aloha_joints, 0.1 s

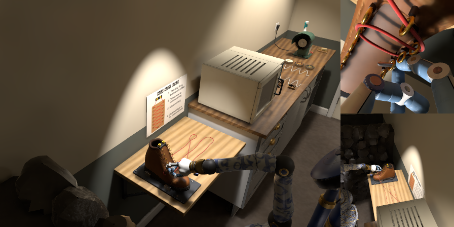R joints 15 5 29 108 -66 17 -22, 647 77 938, 88 -3 -48, 1 100 -5, 15, tips 0 28 102, 11 1 145, -5 5 146. Torso joints 256. Base. Camera 121 1125 2038, 38 -75 -54, -87 -48 5
[0.256, 0.093, 0.512, 1.878, -1.159, 0.298, -0.386, 0.10, 0.000, 0.028, 0.102, 0.011, 0.001, 0.145, -0.005, 0.005, 0.146, 0.256, 0.000, 0.000, 0.000]

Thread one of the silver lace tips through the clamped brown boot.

[0.233, 0.107, 0.520, 1.854, -1.159, 0.377, -0.368, 0.08, 0.000, 0.028, 0.101, -0.001, 0.006, 0.145, -0.006, 0.004, 0.146, 0.256, 0.000, 0.000, 0.000]
